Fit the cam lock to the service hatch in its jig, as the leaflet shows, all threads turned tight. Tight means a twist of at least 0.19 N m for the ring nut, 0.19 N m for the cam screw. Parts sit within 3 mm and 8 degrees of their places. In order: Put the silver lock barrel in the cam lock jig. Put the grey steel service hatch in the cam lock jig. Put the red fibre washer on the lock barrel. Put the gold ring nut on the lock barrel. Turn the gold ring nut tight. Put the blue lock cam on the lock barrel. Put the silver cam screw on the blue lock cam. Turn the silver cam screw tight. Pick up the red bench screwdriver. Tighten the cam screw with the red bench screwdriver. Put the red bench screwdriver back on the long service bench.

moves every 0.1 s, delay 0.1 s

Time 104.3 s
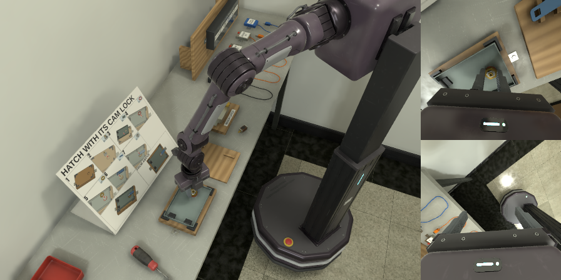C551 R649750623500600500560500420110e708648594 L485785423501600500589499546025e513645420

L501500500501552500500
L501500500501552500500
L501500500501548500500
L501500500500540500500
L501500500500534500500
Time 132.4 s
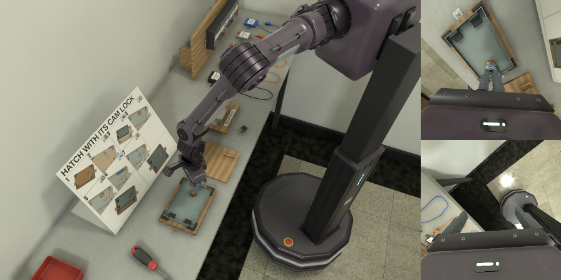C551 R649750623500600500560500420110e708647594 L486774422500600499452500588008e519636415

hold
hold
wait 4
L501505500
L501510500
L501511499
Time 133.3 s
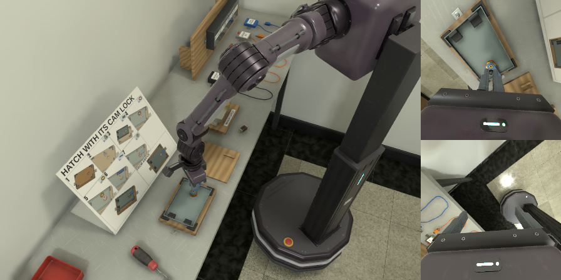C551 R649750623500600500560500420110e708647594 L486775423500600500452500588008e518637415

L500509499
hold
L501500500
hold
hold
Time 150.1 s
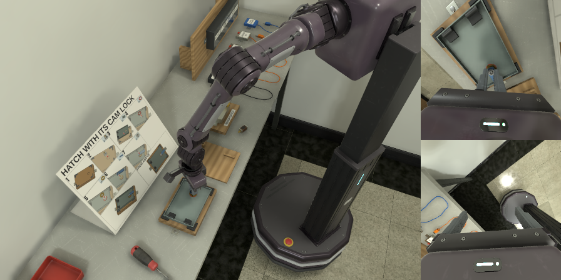C551 R649750623500600500560500420110e708647594 L486781423500600500448501585013e515642418

hold
L500501500500501500487
hold
hold
hold
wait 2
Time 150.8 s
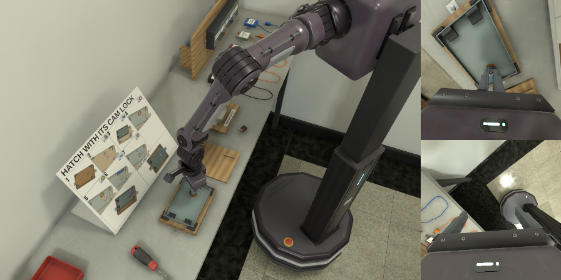C551 R649750624500600500560500420110e708647594 L485781423500600500448501586008e515642418

L501501499500513500500
L501501499500536500500
L501501499500551500500
L501501499500555500500
L501501499500556500500
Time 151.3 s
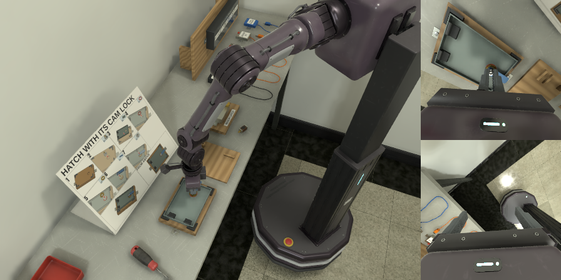C551 R649750623500600500560500420110e708647594 L485781423500600500512500599008e514642419

L501501499500557500500
L501501499500557499500
L501501499500557499500
L501501499500556500500
L501501500500556500500
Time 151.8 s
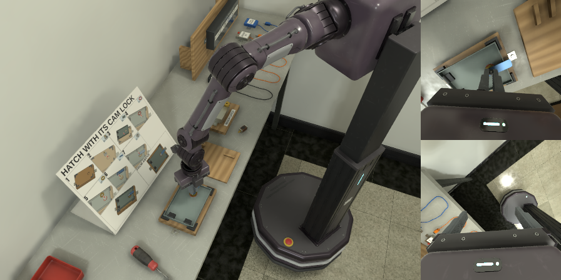C551 R649750623500600500560500420110e708647594 L485781423500600500592500538008e513641420

L501501500500556500500
L501501500500557500500e500503499
L501501499500557500500
L501501499500556499500
L501502499500556499500
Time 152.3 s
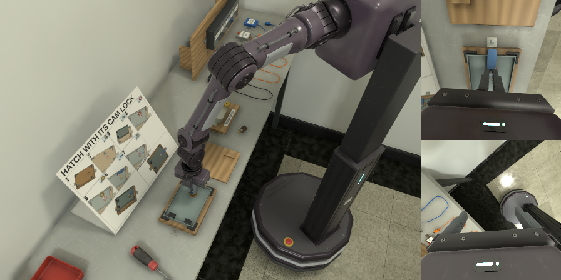C551 R649750623500600500560500420110e708647594 L485781423500600500585500447008e513641420

L501502499500556500500
L501502499500556500500
L501502499500557500500
L501502499500557500500
L501502499500556499500
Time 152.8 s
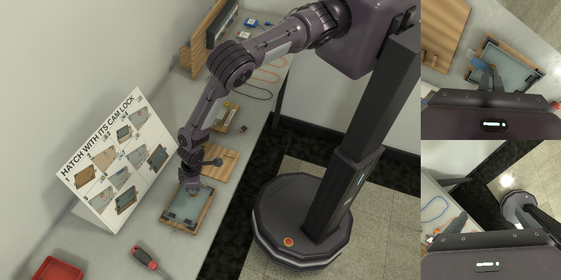C551 R649750624500600500560500420110e708647594 L485782423500600500495500400008e512641422

L501502499500556499500
L501502499500556500500
L501502499500556500500
L501502499500556500500
L501502499500556500500
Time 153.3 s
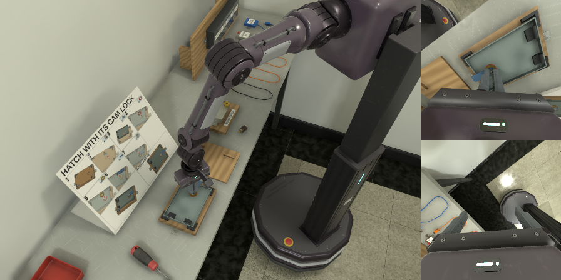C551 R649750624500600500560500420110e708647594 L485782423500600500406500465008e511640423

L501502499500556499500
L501502499500556499500
L501502499500556500500
L501502499500544500500e501501499
L501502499500521500500
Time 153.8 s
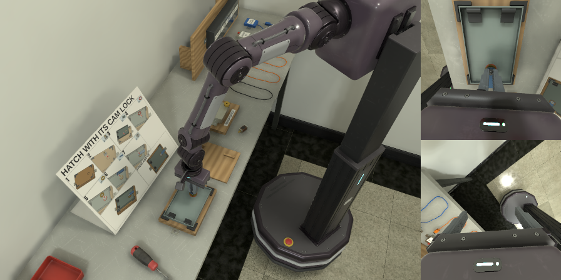C551 R649750624500600500560500420110e708647594 L485782423500600500416500554008e510640424

L501502499500506500500
hold
hold
L500500499500500500500
hold
hold
hold
L501500499
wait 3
L501500499500500500510
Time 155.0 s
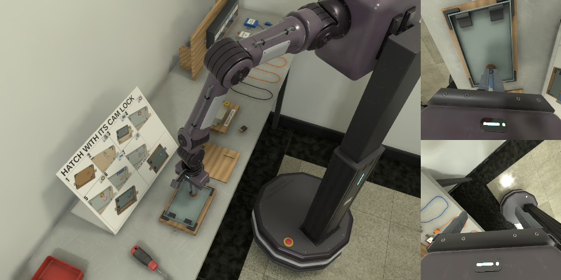C551 R649750623500600500560500420110e708647594 L485782423500600500422500562008e511640423

L501500499500500500505
hold
hold
hold
hold
L501499500500495500500
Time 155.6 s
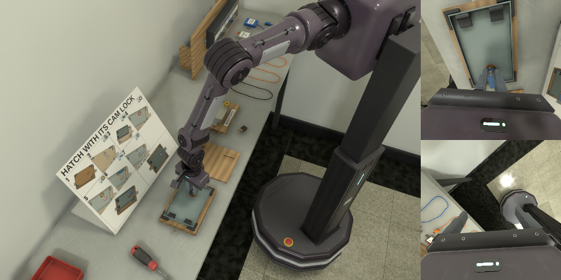C551 R649750623500600500560500420110e708647594 L485782423500600500422500562015e511640423

L501498500500475500500
L501498500500455500500
L501499500500446500500
L501499499500445501500
L501499499500445501500
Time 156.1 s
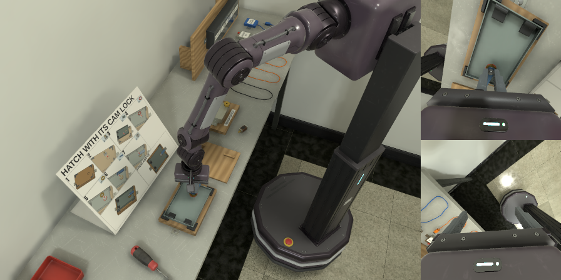C551 R649750623500600500560500420110e708647594 L485781423500600500401500488013e511640423

L501499500500445500500
L501499500500445500500
L500500500500445501500
L501500499500445500500
L501499499500445500500
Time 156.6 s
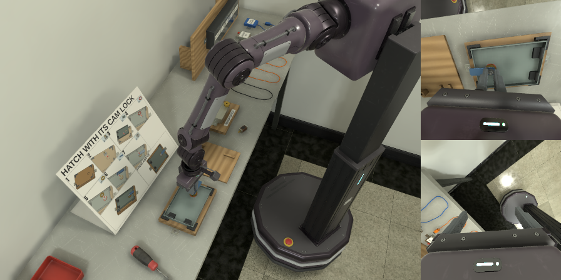C551 R649750623500600500560500420110e708647594 L485781423500600500462500407013e511640422

L501499500500445500500e503502496
L502499499500445501500
L501499500500445501500
L501499499500445500500
L501500499500445500500
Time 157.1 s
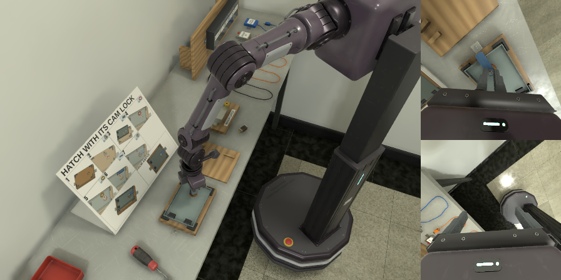C551 R649750623500600500560500420110e708647594 L485781423500600500554500416013e512640421

L501500500500445500500
L501499500500445500500
L501499500500445500500
L501499500500445500500
L501500499500444501500
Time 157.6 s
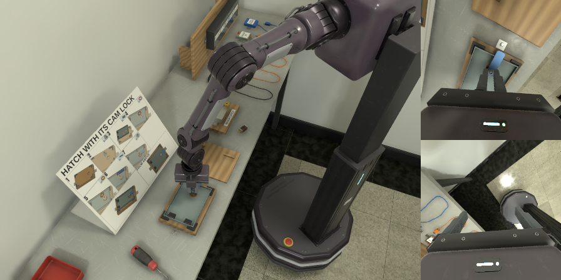C551 R649750623500600500560500420110e708647594 L485781423500600500600500505013e513641420

L501500499500445501500e503502496
L501499500500445500500
L500499500500445500500
L501499499500445500500
L501499499500445500500
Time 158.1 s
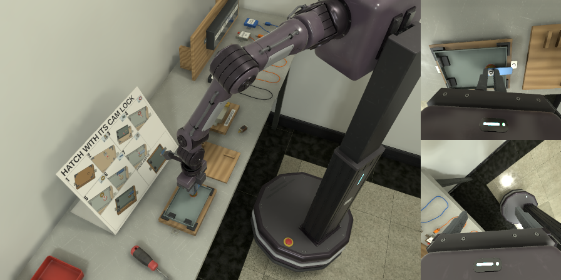C551 R649750623500600500560500420110e708647594 L485781423500600500544500590013e514641419

L502500499500445500500
L501502500500445501500
L501503500500450501500
L501502500500471500500
L501502500500491500500
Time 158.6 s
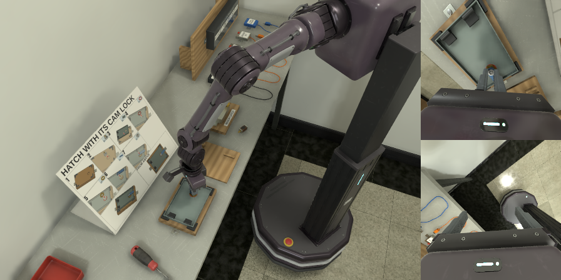C551 R649750623500600500560500420110e708647594 L485782423500600499450500587013e515642418

hold
hold
L500502500501501500487
hold
hold
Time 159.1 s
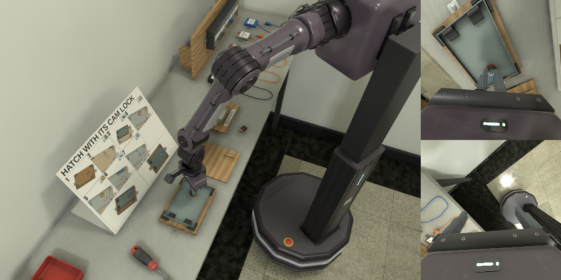C551 R649750623500600500560500420110e708647594 L485782423500600500447500585008e515642418

hold
L501502500500506500500
L501502500500526500500e500501500
L501502500500546500500
L501502500500555499500
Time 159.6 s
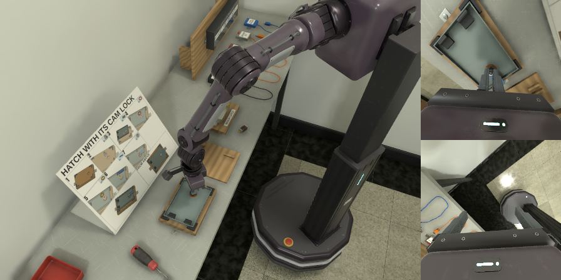C551 R649750623500600500560500420110e708647594 L485782423500600500471500596008e515642418

L501502500500557499500
L501502500500557500500
L501502500500556500500
L501502500500556500500
L501502500500557500500
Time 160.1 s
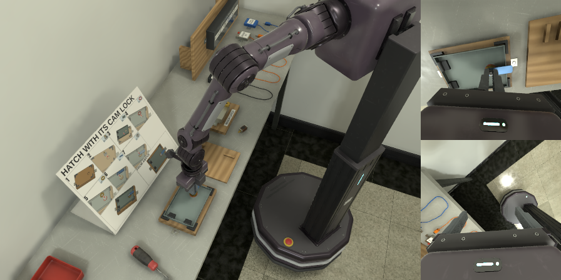C551 R649750624500600500560500420110e708648594 L485782423500600500576500564008e513641420

L500502500500557500500
L500502500500556500500e499504500
L500502500500556500500
L500502500500557500500
L500502500500557499500
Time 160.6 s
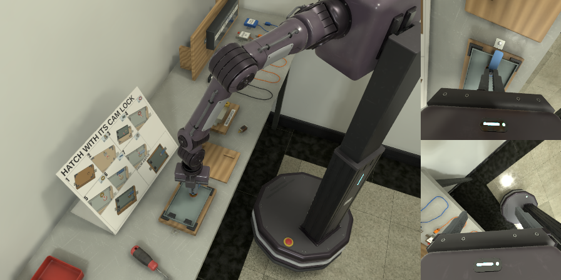C551 R649750624500600500560500420110e708647594 L485782423500600500597500475008e513641420

L500502500500557499500
L500502500500557500500
L500502500500556500500
L500502500500557500500
L500502500500557500500
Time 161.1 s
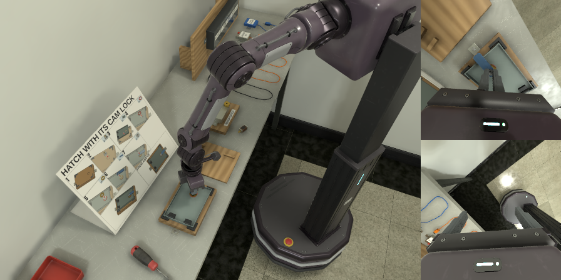C551 R649750624500600500560500420110e708647594 L486782423500600499525499403008e512641421

L500502500500557500500
L500502500500556500500
L500502500500556499500
L500502500500557499500
L500502500501557500500
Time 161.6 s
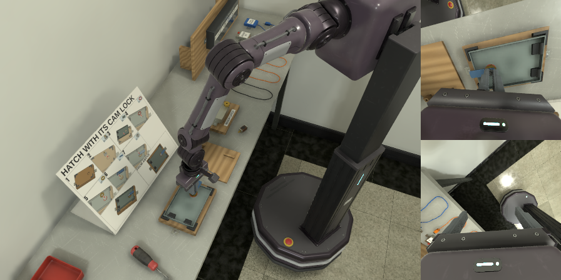C551 R649750624500600500560500420110e708647594 L486782423500600499428500431008e511641422

L500502500501557500500e500501500
L500502500500556499500
L500502500500557499500
L500502500500557500500
L500502500500551500500
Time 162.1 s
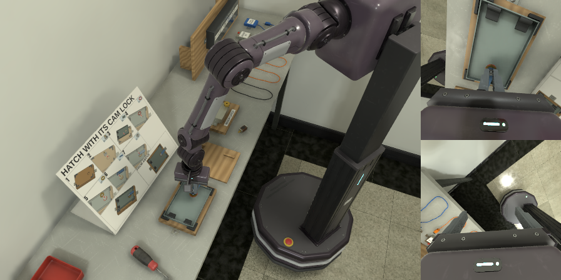C551 R649750623500600500560500420110e708647594 L485782423500600499405500530008e511641423

L500502500500531500500
hold
hold
L500500499500500500500
hold
hold
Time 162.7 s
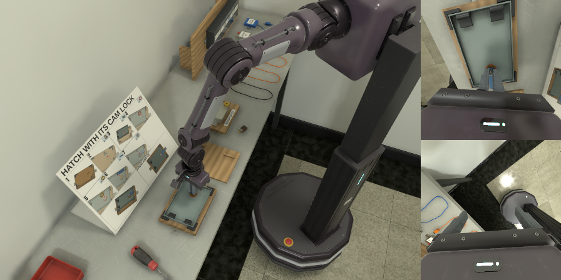C551 R649750623500600500560500420110e708647594 L485782423500600499422500562008e510640423

hold
hold
L501500499500500500500
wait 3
L501500499500500500510
L501500499500500500505
hold
L501500500
hold
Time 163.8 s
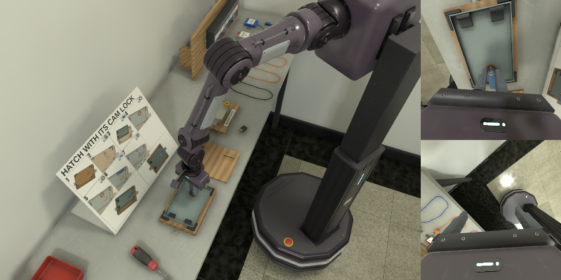C551 R649750623500600500560500420110e708647594 L485782422500600499422501562018e510640423

hold
L501499500500494500500
L501498500500473500500
L501499501500454501500
L500499500500446501500
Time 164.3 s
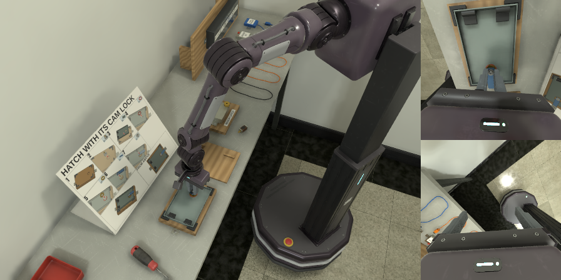C551 R649750623500600500560500420110e708647594 L485782423500600499412501547013e510640423

L501500499501445501500
L501500499500445500500
L501499500500445500500
L501499500500445501500
L501499499500445501500
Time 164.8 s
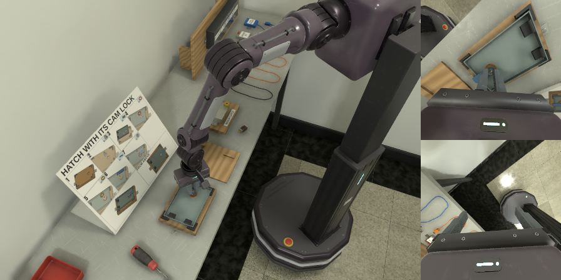C551 R649750623500600500560500420110e708647594 L485782423500600500421500438013e511640423

L501499499500444500500
L501499500500444500500
L502500499500445501500
L501500500500445501500e503502496
L501499500500445500500
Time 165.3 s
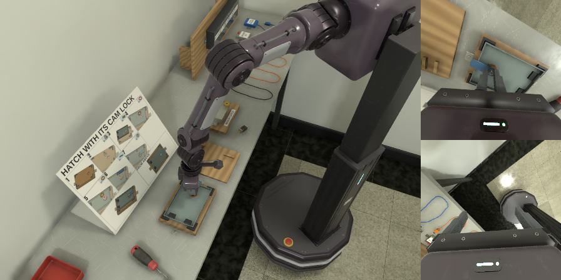C551 R649750623500600500560500420110e708647594 L485782423500600500505500400013e511640422

L501499500500445500500
L501499499500445500500
L501500499500445501500
L501500499500445501500
L501499500500445500500
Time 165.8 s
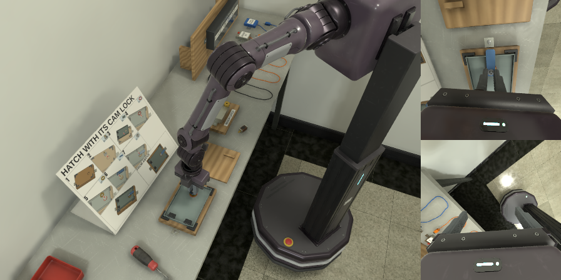C551 R649750623500600500560500420110e708647594 L485782423500600500590500456013e512641421

L501499499500445500500
L501499500500446500500
L501499500500445500500
L501500500500445501500e503502496
L501500499500445501500
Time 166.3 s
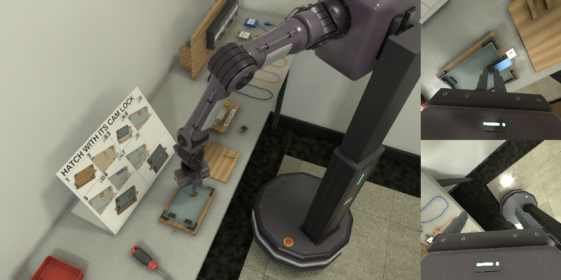C551 R649750623500600500560500420110e708647594 L485782423500600500582500557013e513641420

L501499500500445500500
L501499499500445500500
L501500500500445500500
L501501499500445500500
L501502500500452501500
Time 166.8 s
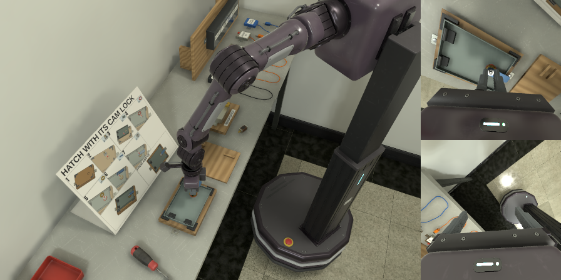C551 R649750623500600500560500420110e708647594 L485782423501600499480501598013e514642419

L501502499500473501500
hold
hold
L501502499500500500487
hold
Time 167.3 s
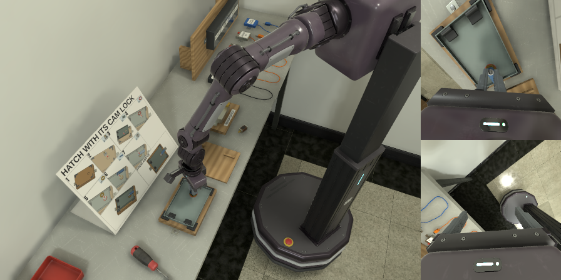C551 R649750624500600500560500420110e708647594 L485782423500600500448500585013e514642419

hold
hold
hold
hold
L501502499500502499500
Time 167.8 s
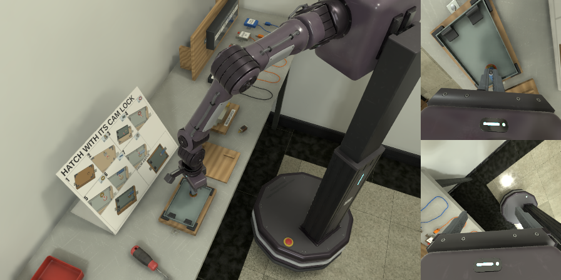C551 R649750624500600500560500420110e708647594 L485782423500600500447500585008e514642419

L501503499500518499500
L501503499500540500500
L501503499500553500500
L500503500500556500500
L500503500500556499500
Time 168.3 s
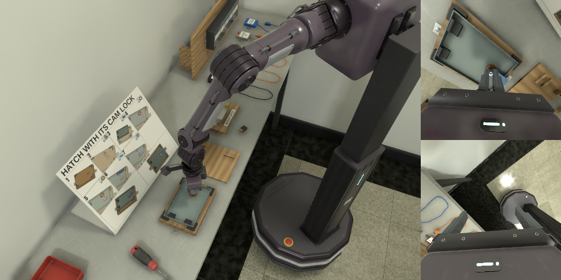C551 R649750624500600500560500420110e708647594 L485782423500600500505500600008e513642420

L500503500500557499500e499504500
L501503500500557500500
L501503500500557500500
L501503500500557500500
L501503500500556499500
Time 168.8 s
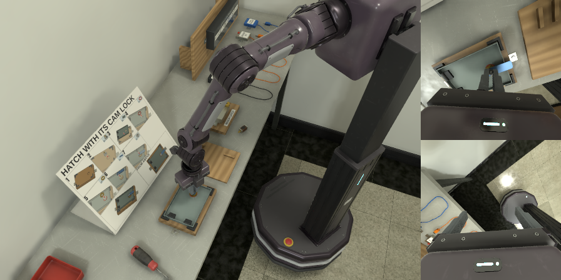C551 R649750623500600500560500420110e708647594 L485782423500600499585500553008e513642420

L501503500500556499500
L501503500500557500500
L501503500500557500500
L501503500500557499500
L501503500500556499500
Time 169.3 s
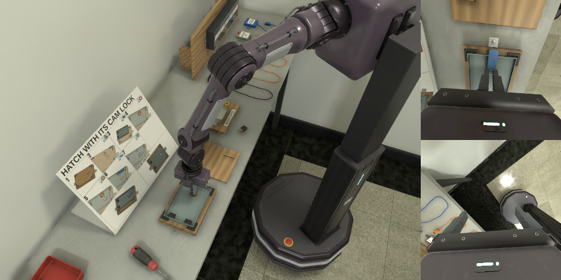C551 R649750624500600500560500420110e708647594 L485782423500600499588500452008e512641421

L501503500500556499500
L501503500500557499500
L501503500500557499500
L501503500501557500500
L501503500501557500500
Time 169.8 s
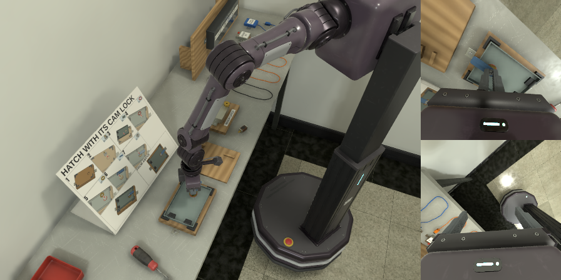C551 R649750624500600500560500420110e708647594 L485782423500600499490499400008e511641422

L501503500500556499500
L501503500500556499500
L501503499500557500500
L501503499500557500500e500502500
L501503499500556499500
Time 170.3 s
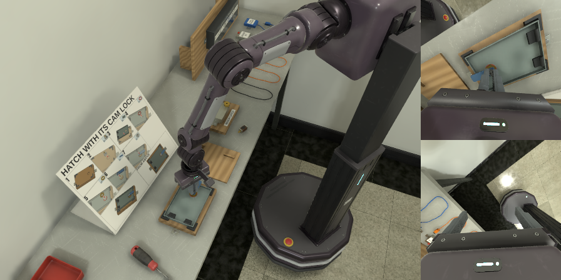C551 R649750624500600500560500420110e708647594 L485782423500600499413500450008e511641423

L501503499500556499500
L501503499500557500500
L501503499500556500500
L501503499500540499500
L500503499500517499500
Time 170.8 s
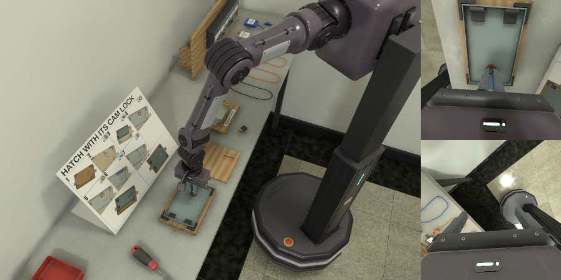C551 R649750624500600500560500420110e708648594 L485782423500600500414500551008e510640424

hold
hold
L500500499500500500500
hold
hold
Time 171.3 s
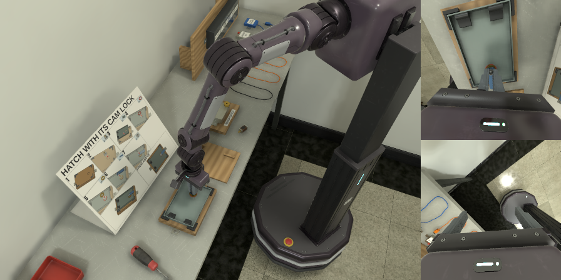C551 R649750623500600500560500420110e708648594 L485782423500600500422500563008e510641424

hold
L501499499500500500500
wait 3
L501499500500500500510
L501499500500500500505
hold
hold
L501500500
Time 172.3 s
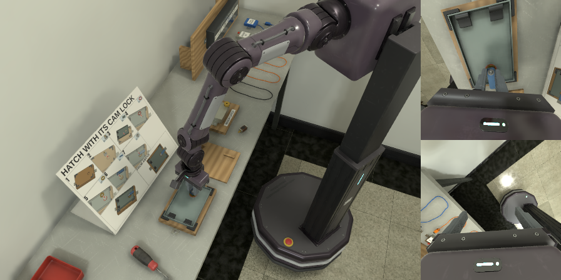C551 R649750623500600500560500420110e708648594 L485782423501600500422501563018e510640424

hold
L501500500500499500500
L501499500500483501500
L501499500500461501500
L501499499500448500500
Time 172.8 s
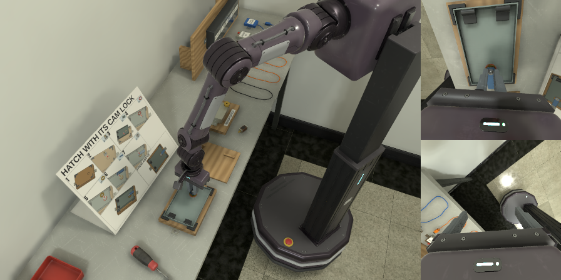C551 R649750623500600500560500420110e708648594 L485782423500600500411500546013e510640424

L501499499500446500500
L501500499500446501500
L501500499500446501500
L501499500500446500500
L501499500500446500500
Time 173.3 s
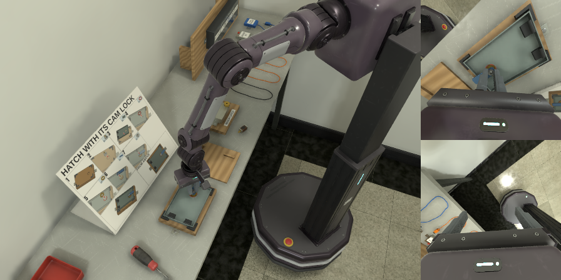C551 R649750623500600500560500420110e708648594 L485782423500600500415500447013e511640423

L501499500500446500500
L501500500500445501500
L501500499500445501500
L501499499500446500500
L501500499500446500500
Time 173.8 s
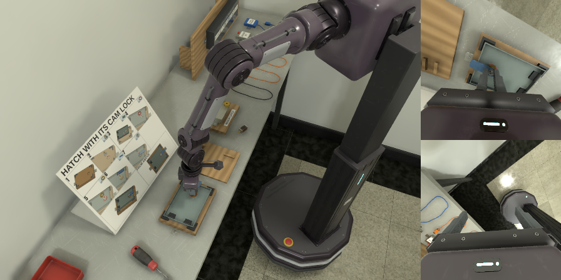C551 R649750623500600500560500420110e708648594 L485782423500600500503500400013e511641423

L502503499500447500500e502504497
L501503500500465500500
L501502500500487500500
hold
hold
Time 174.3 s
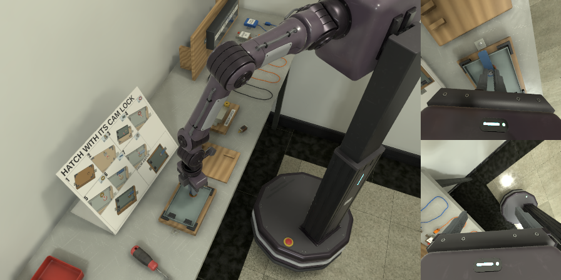C551 R649750623500600500560500420110e708648594 L485782422500600500562500422013e512641422

L501502500500500500487
hold
L501502500500501500500
hold
hold
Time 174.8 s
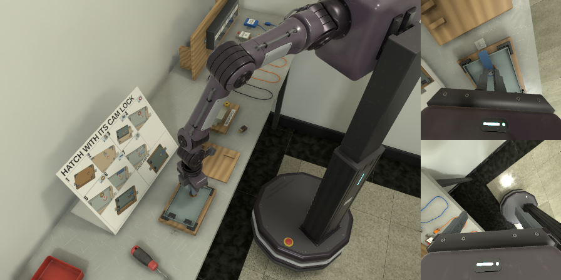C551 R649750623500600500560500420110e708648594 L485782422500600499562500422011e512641422

hold
L501503500500509500500
L501503500500530500500
L501503500500547499500
L501503500500552499500
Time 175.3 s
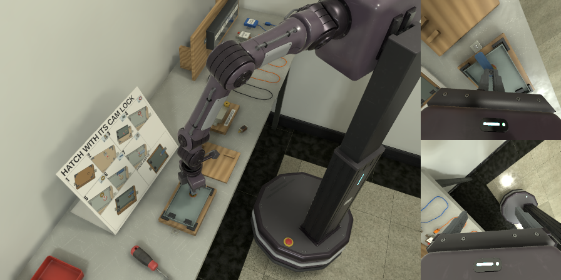C551 R649750624500600500560500420110e708648594 L485782423500600499537499407008e512641422

L501503500500553499500
L501503500501554499500
L501503500501554499500
L501503500500554500500
L501503500500554500500
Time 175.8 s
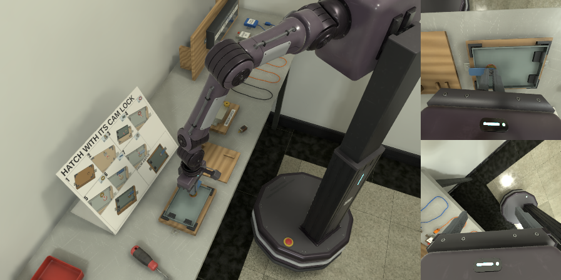C551 R649750624500600500560500420110e708648594 L485782423500600499442500419008e511641423

L501502500500554499500
L501502500500554499500
L501502500501554499500
L501502500501554500500
L501502500500553500500e501504498
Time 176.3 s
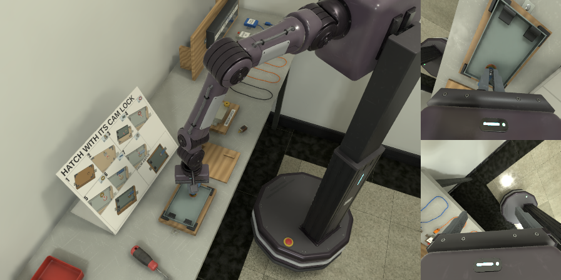C551 R649750623500600500560500420110e708648594 L485782423500600500400500506008e510641424

L501502500500545500500
L501502500500525500500
hold
hold
L500500499500500500500
